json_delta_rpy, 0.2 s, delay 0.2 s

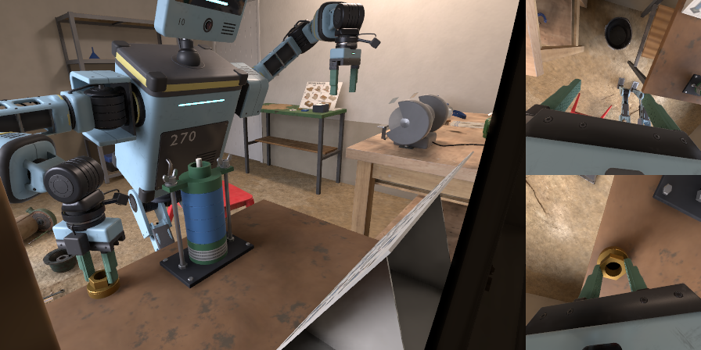R 351 -424 35, 1 0 -100, 82 57 1, 40. L 455 335 349, 0 0 -100, 0 -100 0, 110. Base. Camera 935 -555 422, -65 68 -34, 73 68 -2

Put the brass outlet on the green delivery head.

{"right": {"position": {"x": 0.3, "y": 0.3, "z": 24.9}, "rotation": {"roll": -0.1, "pitch": -0.2, "yaw": 3.4}, "grip": 0.26}}
